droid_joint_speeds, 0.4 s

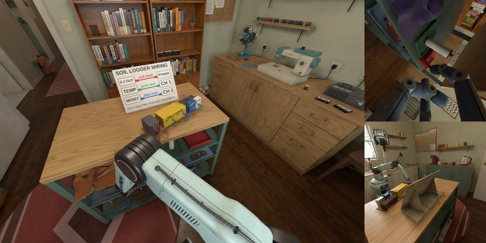R joints -27 59 91 -86 68 162, 528 58 673, 45 -77 -45, 18 -42 89, 28, tips 0 28 102, 17 9 147, -16 10 146. Torso joints 155. Base. Camera 54 167 1413, 65 -38 -66, -51 -86 0

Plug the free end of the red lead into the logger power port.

[0.11, 0.03, -0.05, -0.09, -0.06, 0.01, 0.80, 0.000, 0.000, 0.000, 0.000, 0.000, 0.000, 0.000, 0.000, 0.000, 0.000, 0.000, 0.000, 0.000]
